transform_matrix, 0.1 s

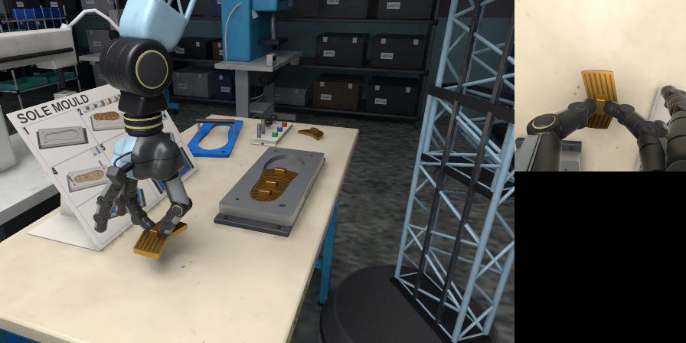R 800 220 82, 0 0 -100, 84 -54 0, 9, tips 0 -18 176, 30 98 175, 0 15 176, -30 98 175. Camera 773 834 454, -23 -88 -42, -97 26 0
matrix: 0.537 0.843 0.003 0.800 0.843 -0.537 0.002 0.220 0.003 0.002 -1.000 0.082; gripper: 0.009; thumb: 0.000 -0.018 0.176; index: 0.030 0.098 0.175; middle: 0.000 0.015 0.176; ring: -0.030 0.098 0.175

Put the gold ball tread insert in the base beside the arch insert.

matrix: 0.692 0.722 -0.013 0.756 0.722 -0.692 0.007 0.184 -0.004 -0.014 -1.000 0.099; gripper: 0.000; thumb: 0.000 0.012 0.160; index: 0.030 0.095 0.176; middle: 0.000 -0.025 0.153; ring: -0.030 0.094 0.176
